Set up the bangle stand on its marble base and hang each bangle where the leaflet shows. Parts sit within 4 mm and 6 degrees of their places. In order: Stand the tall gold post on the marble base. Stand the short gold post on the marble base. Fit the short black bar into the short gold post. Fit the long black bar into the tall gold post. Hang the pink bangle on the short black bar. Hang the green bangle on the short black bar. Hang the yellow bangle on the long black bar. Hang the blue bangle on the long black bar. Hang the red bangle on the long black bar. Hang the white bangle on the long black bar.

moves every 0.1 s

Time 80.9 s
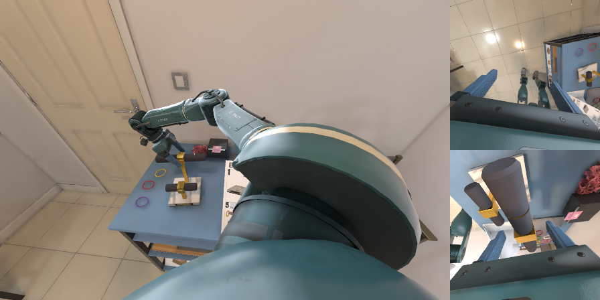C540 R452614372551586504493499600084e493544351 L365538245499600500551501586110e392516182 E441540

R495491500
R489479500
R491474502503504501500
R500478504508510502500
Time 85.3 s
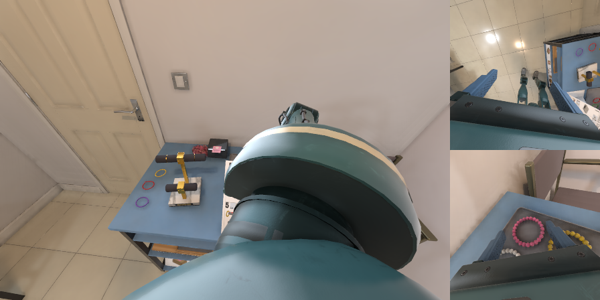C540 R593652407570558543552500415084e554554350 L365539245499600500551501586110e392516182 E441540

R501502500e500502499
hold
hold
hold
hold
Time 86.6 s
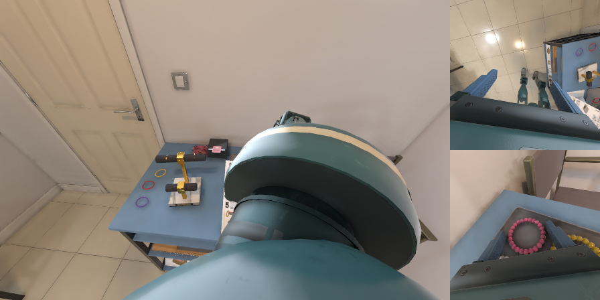C540 R597657409570558543552500415084e552560350 L365538245499600500551501586110e392516182 E441540

hold
hold
R500500500500500500484
hold
hold
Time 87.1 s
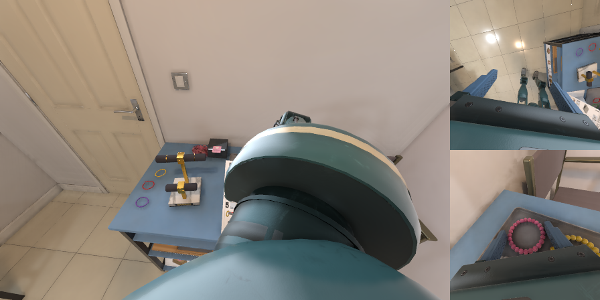C540 R597657409570558543552499415078e552560350 L365538245499600500551501586110e392516182 E441540

hold
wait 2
R499497500
R498488501499500500500
R496478502496499500500
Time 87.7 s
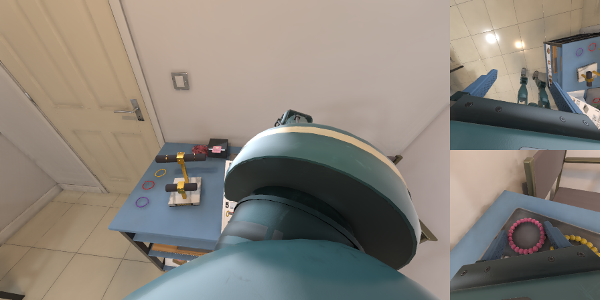C540 R597655409570558542552499415076e553558350 L365538245499600500551501586110e392516182 E441540

R486477502490496499500
R475480502485494498500
R467483502483493498500
R464483501483492499500
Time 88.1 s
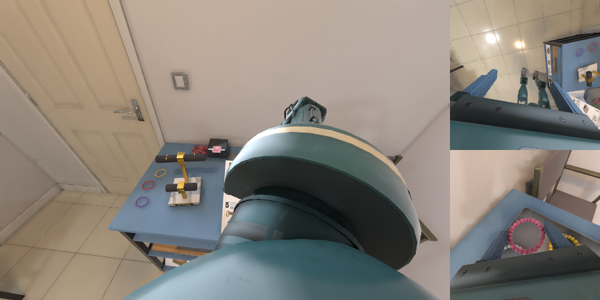C540 R589647410568563537557485420076e558549350 L365538245499600500551501586110e392516182 E441540

R461482499483491499500
R458480496483490499500
R456480494484490499500
R455480491484489500500
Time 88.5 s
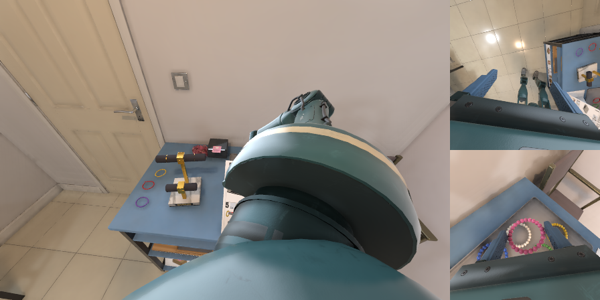C540 R570638408564571529568464436076e560545349 L365538245499600500551501586110e392516182 E441540

R455479489484489500500
R455479486485488500500
R455480483486487500500
R457481481486487499500
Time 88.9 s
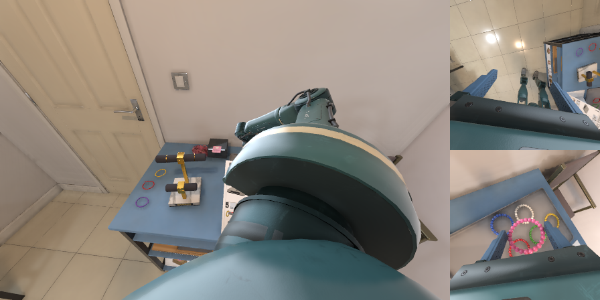C540 R551630402560577524578452459076e561543348 L365538245499600500551501586110e392516182 E441540

R458482479486487499500
R459484477486487500500
R460485475487486500500
R462487474488485499500
